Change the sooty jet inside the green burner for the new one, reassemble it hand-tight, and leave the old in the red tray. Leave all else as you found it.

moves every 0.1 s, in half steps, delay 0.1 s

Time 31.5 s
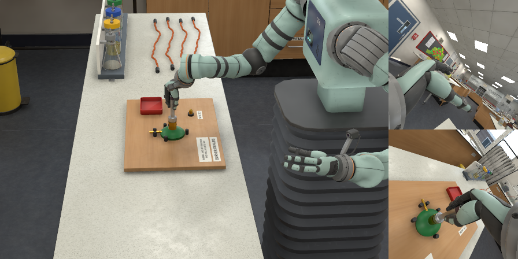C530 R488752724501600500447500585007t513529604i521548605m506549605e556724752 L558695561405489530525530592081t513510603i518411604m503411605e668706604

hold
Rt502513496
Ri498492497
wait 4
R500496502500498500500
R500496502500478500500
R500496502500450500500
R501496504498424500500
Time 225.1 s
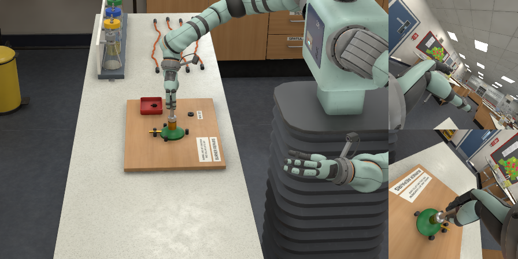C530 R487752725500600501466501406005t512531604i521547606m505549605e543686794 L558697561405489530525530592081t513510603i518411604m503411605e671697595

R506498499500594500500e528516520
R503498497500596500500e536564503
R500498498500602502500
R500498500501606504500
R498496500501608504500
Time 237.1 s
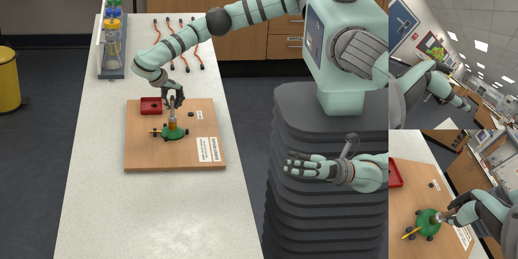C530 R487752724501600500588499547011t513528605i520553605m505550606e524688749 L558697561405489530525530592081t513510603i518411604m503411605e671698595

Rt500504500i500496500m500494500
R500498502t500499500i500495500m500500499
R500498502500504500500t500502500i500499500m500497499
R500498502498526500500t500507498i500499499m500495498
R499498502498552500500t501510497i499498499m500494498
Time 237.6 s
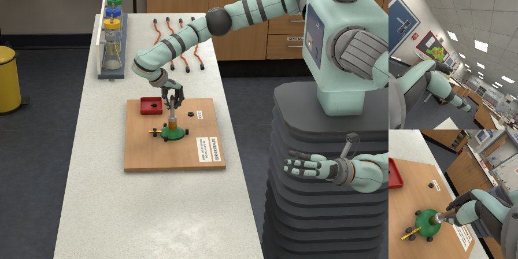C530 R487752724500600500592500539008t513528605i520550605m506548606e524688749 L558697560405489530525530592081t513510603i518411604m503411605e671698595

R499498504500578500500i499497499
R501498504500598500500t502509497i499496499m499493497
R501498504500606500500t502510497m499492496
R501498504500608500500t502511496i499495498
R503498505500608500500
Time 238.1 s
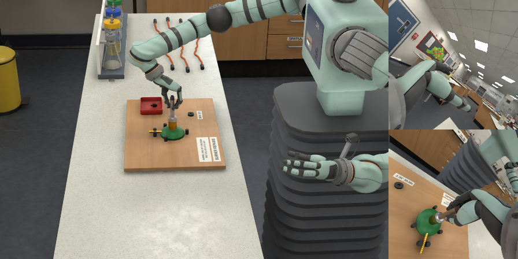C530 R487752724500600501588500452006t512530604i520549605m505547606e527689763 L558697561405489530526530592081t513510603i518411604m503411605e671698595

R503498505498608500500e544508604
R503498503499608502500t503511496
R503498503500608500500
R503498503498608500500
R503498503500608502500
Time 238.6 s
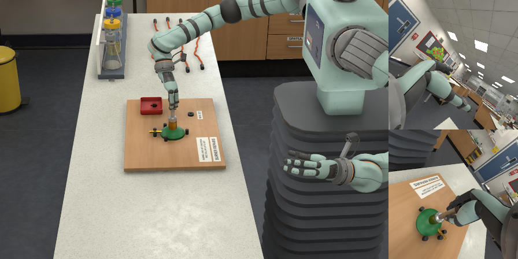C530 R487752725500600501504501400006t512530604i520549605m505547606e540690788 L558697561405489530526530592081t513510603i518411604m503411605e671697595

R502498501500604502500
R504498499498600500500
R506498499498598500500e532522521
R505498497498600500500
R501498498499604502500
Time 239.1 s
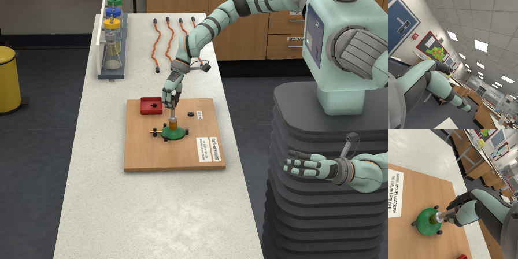C530 R488752725502600501426502433005t513530604i520550605m505547605e547689796 L558697561405489530526530592081t513510603i518411604m503411605e671697595

R501498498499608502500
R500496498500610502500
R500496498502608501500
R500498498502608501500
R498498499502608501500
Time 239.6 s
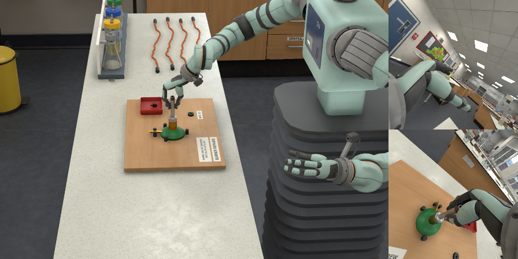C530 R488752725501600499404501529005t513530604i520549605m505547605e549706785 L558697561405489530525530592081t513510603i518411604m503411605e671698595

R500496498502596501500
R500496498502578501500e522564379
R500498500502552500500t505512497i499494498m500494498
R502500500502522500500
hold
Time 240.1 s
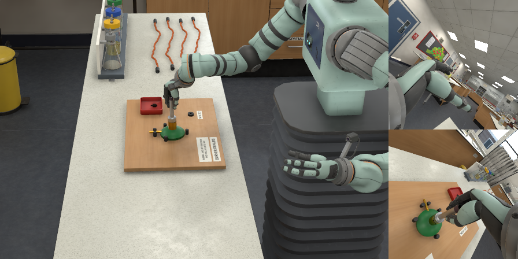C530 R487752724500600499447501584004t510530604i520549605m506546605e552723757 L558697560405489530525530592081t513510603i518411604m503411605e671698595

R500498502
Rt507511497
Rt507510497m499496498
Rt503505499i499497499m500498499
Rt499500500i500501500m500501500
Rt500499500
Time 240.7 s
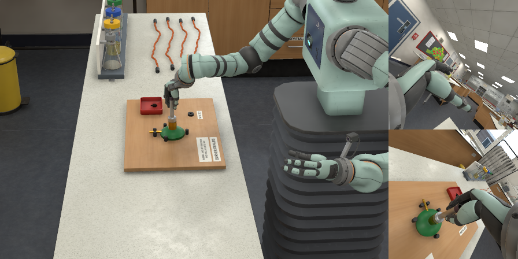C530 R488752724500600500447500585006t510530605i521550605m506547606e552724755 L558697561405489530525530592081t513510603i518411604m503411605e671698595

Rt500498500i500502500m500502500
Rt501498500i500502500m500502500
Rt501497500i500503500m500504500
Rt502494500i500505500m500510500
Rt502495500i499504500m500510499
Ri499502500
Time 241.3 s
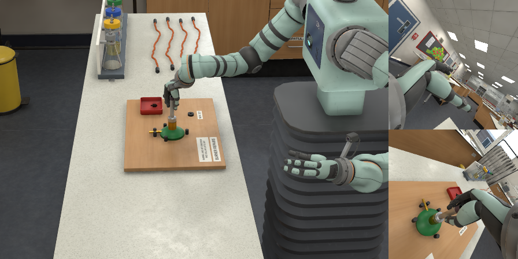C530 R487752724500600500447500585016t511525605i521555605m506554605e552724755 L558697561405489530525530592081t513510603i518411604m503411605e671698595

Rt501500500i499499500m500501500
R501500504499498502500t501495500i500504500m500503500e505502505
R501500504496492507500t501489500i500510500m500508500e507500521
R501500506491484515500i500511500m500509500e512498547
R504502507484476520500i500507500
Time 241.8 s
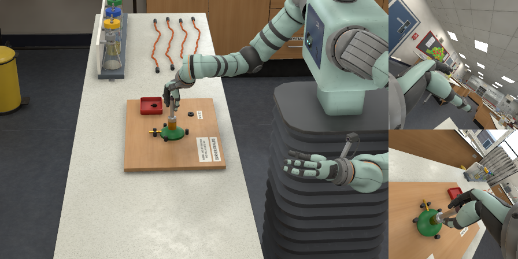C530 R487752724496600497443500582032t513517605i520562605m506562605e554724761 L558697560405489530525530592081t513510603i518411604m503411605e671697595

R504504507477470524500
R502506508473468525500
R502510508473464523500
R502514508474462521500
R501520506477458516500
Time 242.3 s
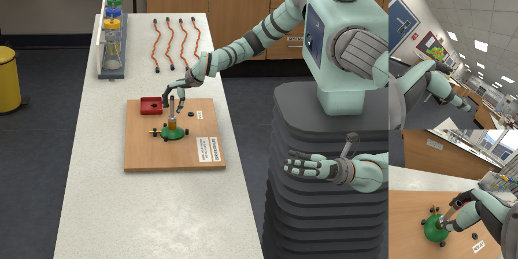C530 R487754725478594472421500561041t513512604i520566605m506567605e560716785 L558697561405489530526530592081t513510603i518411604m503411605e671697595

R499526504478456512500
R498530507479456507500e511458551
R498528507481458507500e504458540
R497520505483466504500e500470525
R497514505488476503500
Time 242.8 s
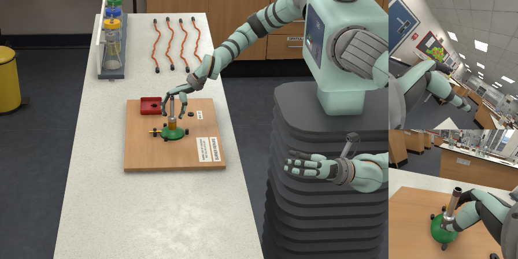C530 R488762725486584448403500526041t513512604i520566605m506567605e562706797 L558697561405489530525530592081t513510603i518411604m503411605e671697595

R497506505494486501500
hold
hold
R500498500
hold
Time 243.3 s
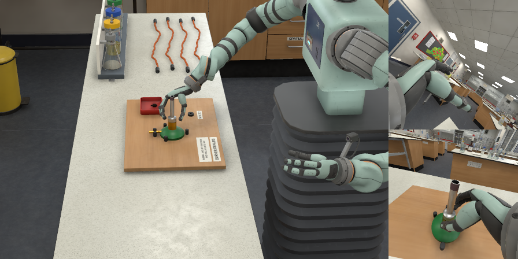C530 R487763725490582444401500517041t513512605i520566605m506567605e562704798 L558697561405489530525530592081t513510603i518411604m503411605e671697595

hold
hold
R500498498
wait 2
Rt500501500i500499500
Rt500506500i500495500m500495500
hold
Ri500495500
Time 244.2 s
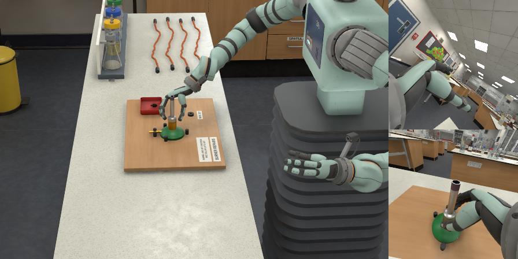C530 R487763725490582444401500517034t513516605i520563605m506563605e562705798 L558697561405489530525530592081t513510603i518411604m503411605e671697595

Rt500504500i500495500m500495500
Rt500504500i500495500
Rt500504500i500495500m500495500
Rt500504500i500495500m500495500
Rt500501500i500499500m499500500
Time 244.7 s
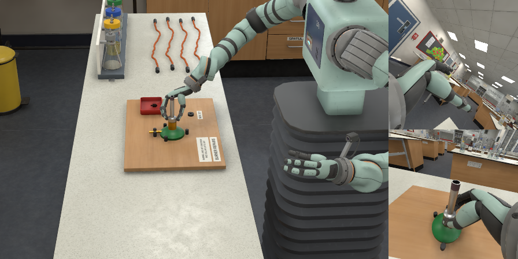C530 R487763725490582444401500517025t513520605i520557606m505558605e562705798 L558697561405489530525530592081t513510603i518411604m503411605e671697595

Rt501512497i499494498m499495498
Rt502523492i498489496m499490496
Rt503529488i498486495m500487494
Rt502527489
R500498502500506500500t502527489i498485495m500486495
R500498502498514500500t502527489
R502498501500522500500
R502498501500530500500
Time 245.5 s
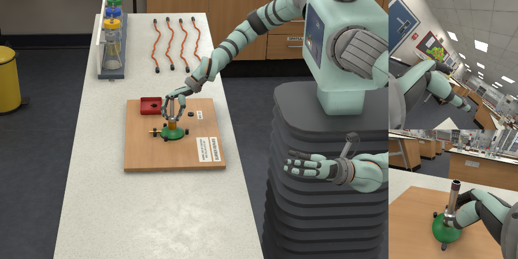C530 R487763725486582444403500524021t513523604i521556605m506557605e565709796 L558697561405489530525530592081t513510603i518411604m503411605e671697595

R502498500500536500500
R502498501500536500500
R502498501500536502500e520540466
R502498500500536502500
R502498500500536500500
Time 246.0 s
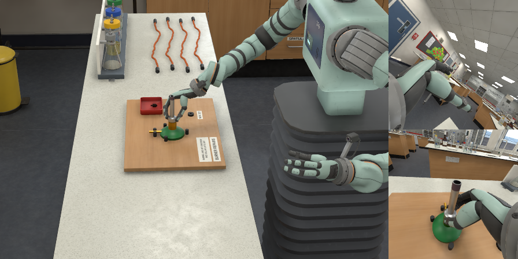C530 R488763725469582452416500554021t511524604i521556605m506558605e571721787 L558697561405489530525530592081t513510603i518411604m503411605e671697595

R502500501500536500500t507527489m498484493
R502500501500534502500
R502498501500536502500
R502498501500532500500e508528449
R502500501500526500500
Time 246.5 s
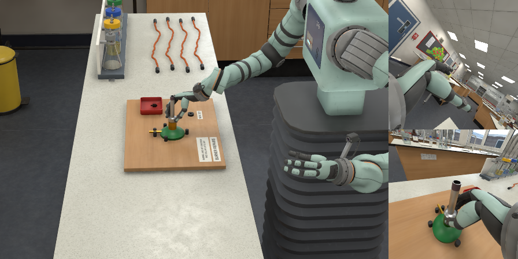C530 R488763724455582464438500579020t509524604i521556605m504558605e575730773 L558697560405489530525530592081t513510603i518411604m503411605e671697595

R500500502500518500500
R501500504t511526490i496484495
hold
hold
Rt512525490m500485493
Rt506512497i498493498m500492497
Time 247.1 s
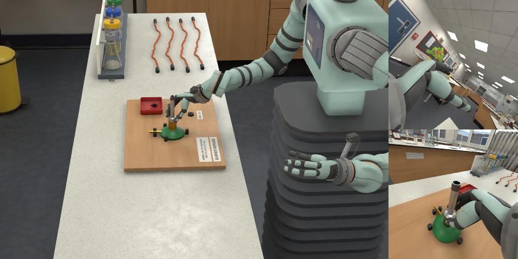C530 R488763724451582469446500584020t508524603i522556606m504558605e576732769 L558697560405489530525530592081t513510603i518411604m503411605e671698595

Rt499500500i500500499m500500501
Rt500499500i500501500m500501500
Rt500499500i500502500m500502500
Rt500499500i500502500m500503500
Rt500498500i500503500m500504500
Rt502492500i499507500m500507500
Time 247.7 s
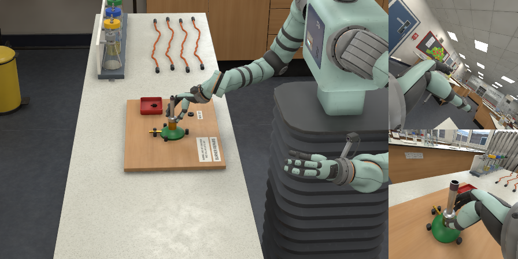C530 R488763725451582469447500585026t508521604i522559606m504560606e576732769 L558697561405489530525530592081t513510603i518411604m503411605e671698595

Rt504491501i499506500m501504500
Rt504494501i498503500
Rt503500501i499499500m501498500
R503494503t501496500i499504500m500504500
R508488506t501491500i500510500m500510500
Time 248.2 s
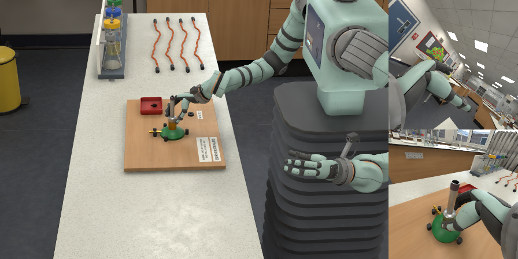C530 R488763725451582469447500585038t512514605i520565606m505565606e576732769 L558697561405489530525530592081t513510603i518411604m503411605e671698595

R520478514t501485500i500516500m500515500
R530466521t500482499i500517499m500517499e525500519
R537456526t500483498i500513499m500516499e530498523
R542448529t500489498i500508499e534500522
R545438532i500505499e538500520
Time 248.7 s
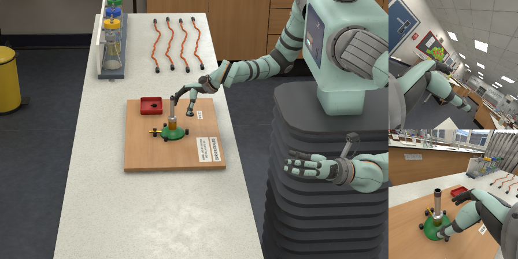C530 R497753730451582469447500585080t512491604i520586605m505588605e584732775 L558697561405489530525530592081t513510603i518411604m503411605e671697595

R549428531e538500513
R551422533e537500507
R549424533e533504502
R539438525e524504496
R525458519e515504492
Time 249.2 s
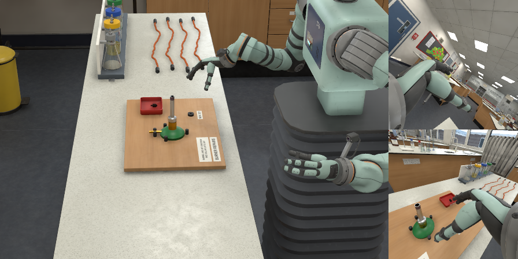C530 R511734739452582469446500584080t513490603i520589604m505589605e593733777 L558697561405489530525530592081t513510603i518411604m503411605e671698595

R511476512e507502494
R503490503e501502498
hold
hold
hold
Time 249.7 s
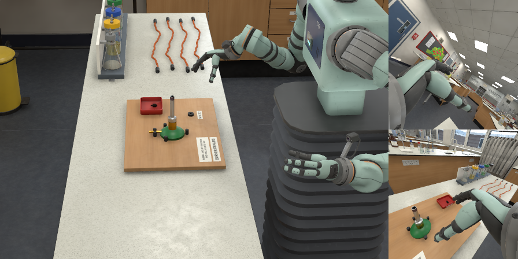C530 R512731740451582469447500585080t513489603i520589604m505589605e594733776 L558697561405489530525530592081t513510603i518411604m503411605e671697595

hold
hold
hold
hold
hold
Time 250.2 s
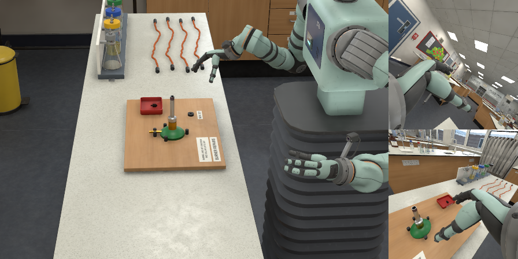C530 R512731740451582469447500585080t513489603i520589604m505589605e594733776 L558697561405489530525530592081t513510603i518411604m503411605e671698595

hold
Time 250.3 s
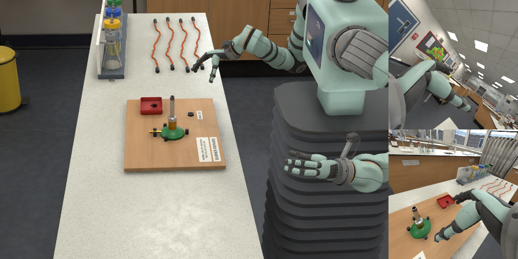C530 R512731740451582469447500585080t513489603i520589604m505589605e594733776 L558697561405489530525530592081t513510603i518411604m503411605e671698595

hold
hold
hold
hold
hold
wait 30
done
